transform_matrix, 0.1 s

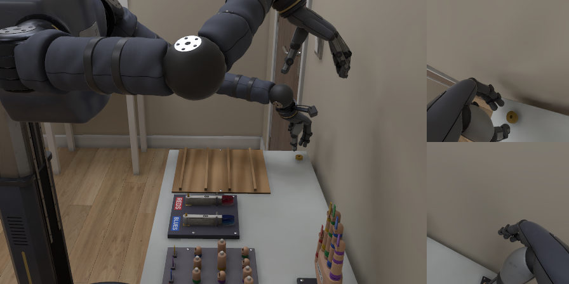R 608 -50 425, 0 0 -100, 100 0 0, 96, tips 15 -12 123, 21 106 124, 4 106 125, -13 107 122, -28 104 102. L 657 335 49, -1 -1 -100, -65 -76 1, 31, tips 15 -24 124, 24 -69 125, 6 -70 125, -10 -40 66, -21 -39 59. Camera 449 -951 699, -5 89 -45, 100 6 0
right matrix: 0.000 1.000 0.000 0.608 1.000 0.000 0.000 -0.050 0.000 0.000 -1.000 0.425; gripper: 0.096; thumb: 0.015 -0.012 0.123; index: 0.021 0.106 0.124; middle: 0.004 0.106 0.125; ring: -0.013 0.107 0.122; little: -0.028 0.104 0.102
left matrix: 0.757 -0.653 -0.006 0.657 -0.653 -0.757 -0.007 0.335 0.000 0.009 -1.000 0.049; gripper: 0.031; thumb: 0.015 -0.024 0.124; index: 0.024 -0.069 0.125; middle: 0.006 -0.070 0.125; ring: -0.010 -0.040 0.066; little: -0.021 -0.039 0.059

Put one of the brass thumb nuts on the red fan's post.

right matrix: 0.001 1.000 -0.001 0.608 1.000 -0.001 0.000 -0.050 0.000 -0.001 -1.000 0.425
left matrix: 0.769 -0.639 -0.004 0.661 -0.639 -0.769 -0.002 0.339 -0.002 0.004 -1.000 0.045; thumb: 0.015 -0.023 0.124; index: 0.024 -0.070 0.125; little: -0.022 -0.039 0.059
